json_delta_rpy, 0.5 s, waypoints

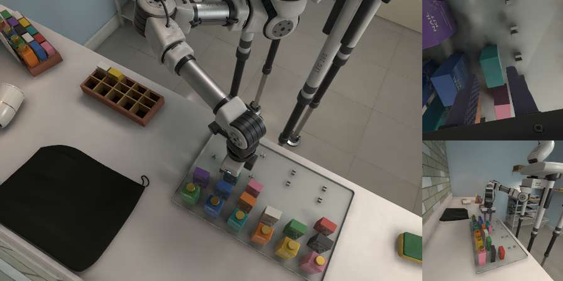R 617 190 83, 0 0 -100, -97 -23 0, 33. Base. Camera 940 339 901, -37 -28 -89, -67 74 5

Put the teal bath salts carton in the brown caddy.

{"arm": {"position": {"x": 0.3, "y": -0.8, "z": -24.0}}, "base": {"forward": 0.0, "left": -0.2, "turn_left": 0.0}}
